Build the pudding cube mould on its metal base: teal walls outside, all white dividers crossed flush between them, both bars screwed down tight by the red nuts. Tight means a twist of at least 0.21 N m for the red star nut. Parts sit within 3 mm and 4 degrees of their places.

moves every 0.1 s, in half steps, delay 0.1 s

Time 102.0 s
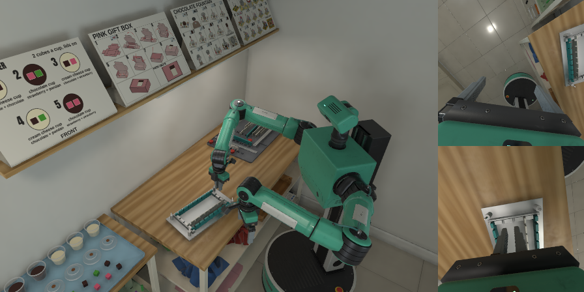C536 R508806578499600500572501430015e535733662 L535754463500600501475500597110e615713416

R525500607
R525500607500498500500
R525498607500498500500
R525498607
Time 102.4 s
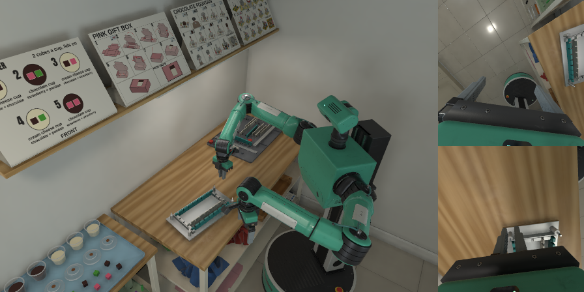C536 R513806601499600500573501432015e547734683 L535754463500600501475500597110e614713416

R525498607501498498500e575508573
R523498606501496498500
R525498604500496500500
R525500604500498500500
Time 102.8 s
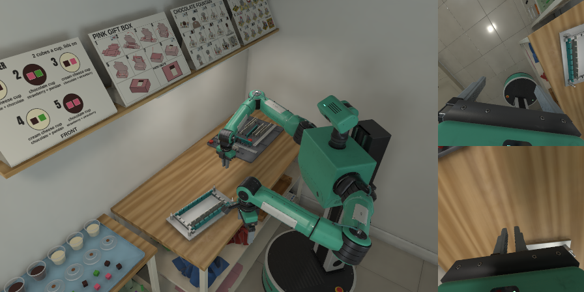C536 R518806625500600500575501434015e565736701 L535754463500600501475500597110e614713416

R523500606500498500500
R522498604
R523498603501498498500
R523498606501496498500
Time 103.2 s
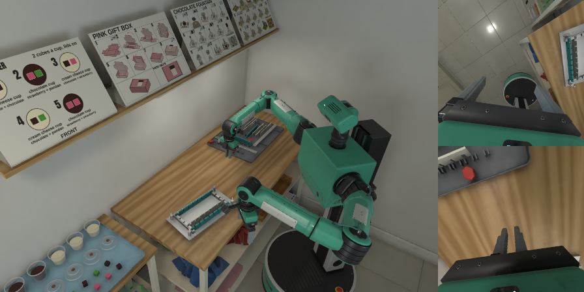C536 R522806649500600500576500435015e586742713 L535754463500600501475500597110e614713416

R523498606
R523498603502498501500
R523500603502498501500e574524513
R523498603500496500500e571526510
